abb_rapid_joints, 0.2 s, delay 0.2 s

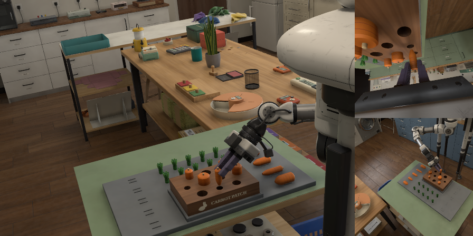R joints 80 82 -97 131 -71 48 140, 618 82 134, 13 75 -64, -98 17 0, 18. Torso joints 678. Base. Camera -287 671 784, 82 -42 -39, -50 -86 -12
MoveAbsJ [80.2,81.8,-96.8,130.8,-70.8,48.1,139.5], vmax, fine, tool0;
g_MoveTo 18.5;
Set_torso [677.6];
Set_base [0.0,0.0,0.0];

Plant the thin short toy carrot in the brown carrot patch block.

MoveAbsJ [80.3,80.7,-99.6,130.1,-72.6,47.0,138.1], vmax, fine, tool0;
g_MoveTo 11.8;
Set_base [0.0,0.2,0.0];
